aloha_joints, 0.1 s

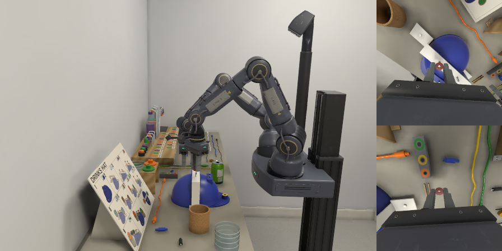R joints -6 54 5 85 -33 49 33, 532 -115 67, -1 0 -100, 0 -100 0, 20. L joints -22 32 -25 102 -10 49 47, 463 210 167, 0 0 -100, 64 -77 0, 21. Torso joints 530. Base. Camera 439 1536 648, 4 -98 -22, -100 -5 2
[-0.381, 0.551, -0.430, 1.780, -0.170, 0.859, 0.815, 0.19, -0.104, 0.947, 0.094, 1.486, -0.573, 0.861, 0.572, 0.18, 0.530, 0.000, 0.000, 0.000]

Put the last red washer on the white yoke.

[-0.385, 0.565, -0.432, 1.786, -0.174, 0.844, 0.824, 0.17, -0.104, 0.947, 0.094, 1.486, -0.573, 0.861, 0.572, 0.16, 0.530, 0.000, 0.000, 0.000]
